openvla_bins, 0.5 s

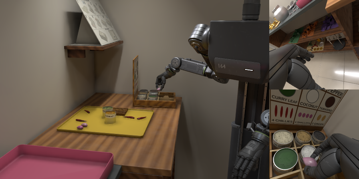R 154 -6 1778, -21 98 7, -62 -19 76, 10, tips 14 23 104, 13 54 105, 5 38 55, -8 35 49, -18 35 44. L 383 288 996, 0 97 23, 86 -12 49, 81, tips 13 10 103, 18 -89 104, 3 -90 105, -11 -90 102, -24 -88 86. Base. Camera 521, 0 -97 -24

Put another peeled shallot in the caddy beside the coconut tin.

137 140 140 129 129 127 0 128 128 128 128 128 128 128 128 128 128 128 128 128 128 128 128 128 128 128 128 128 255 128 128 128 128 128 128 128 128 128 128 128 128 128 128 128 128 128 128
